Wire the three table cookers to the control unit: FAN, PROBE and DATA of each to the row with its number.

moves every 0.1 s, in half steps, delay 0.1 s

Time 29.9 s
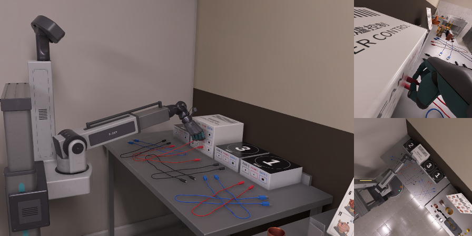C514 R539646724531592524550505413000t515537604i519558603m507533570r492529564l483531557e487605720

R498500500t500499500r500500499l500500501
R495492497t500498500i500499500r500500499
R490484492t500496500i500501500
R486476481t501493501i499506501m500500504r500500503l500500503
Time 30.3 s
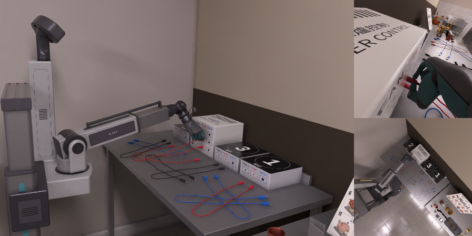C514 R539646724531592524550505414000t514536604i519560604m507533570r492528565l483530557e487604720

R486474464t502494500i499507501m500501505l500500505
R502492440500502500500m500502511r499502509l500501510
R518514421t502498499m500501506l500501506
R526526409500504500500m500500508r500501504
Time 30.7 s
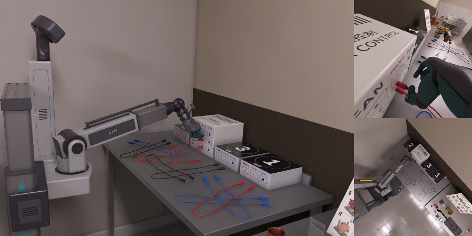C514 R536642716531592524550505413006t516529605i518567605m507533576r492529569l482530562e485601713

R527528404m499501506r500501503l500501502
R525528405500504500500t501500500r500501503l500501502
R525528405500504498500l500501502
R527526406500504498500m500501502r500501502l500501505
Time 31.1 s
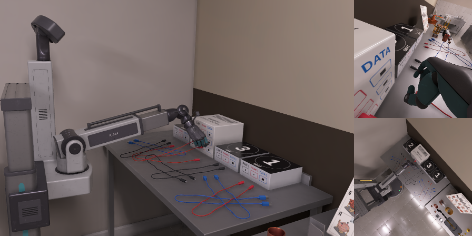C514 R541647698531592523548506413008t517528604i518567605m506534583r492530575l482531566e488606696

R526528409500504498500m500501502
R523534428m500502502r500500501l500500502
R521536453500502500500l500500501
R516532478m500501501
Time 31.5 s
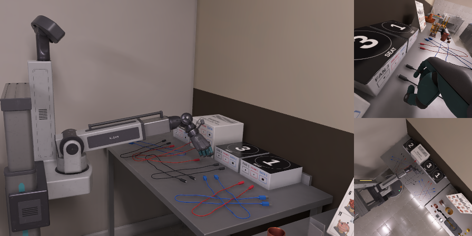C514 R547654677533592523546505411008t518528604i518567605m506536586r492532578l482532570e492612680

R511524494
R506512501
R502504502
hold
